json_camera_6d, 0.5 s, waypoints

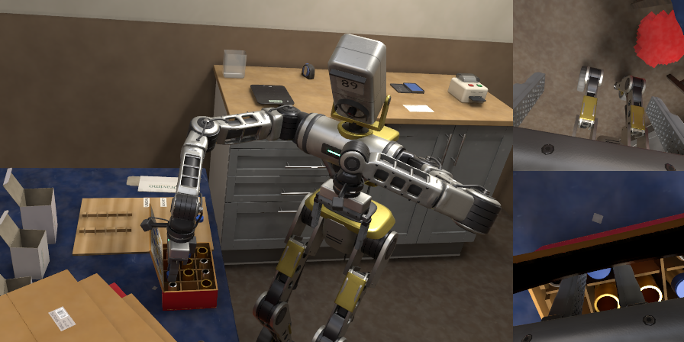R -221 265 1353, -23 85 47, -17 -51 84, 29. L 193 148 1242, -11 86 50, -80 -38 47, 110. Base. Camera 995, 11 -86 -50
{"right": {"position": [-0.221, 0.265, 1.353], "rotation": [-0.959, -0.114, -0.261, -0.168, -0.515, 0.841], "gripper": 0.029}, "left": {"position": [0.193, 0.148, 1.242], "rotation": [-0.591, 0.352, -0.726, -0.800, -0.377, 0.468], "gripper": 0.110}, "base": [0.000, 0.000, 0.000]}

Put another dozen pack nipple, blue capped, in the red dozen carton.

{"right": {"position": [-0.217, 0.235, 1.351], "rotation": [-0.959, -0.113, -0.261, -0.168, -0.515, 0.841], "gripper": 0.029}, "left": {"position": [0.193, 0.148, 1.242], "rotation": [-0.591, 0.352, -0.726, -0.800, -0.377, 0.468], "gripper": 0.110}, "base": [0.000, 0.000, 0.000]}
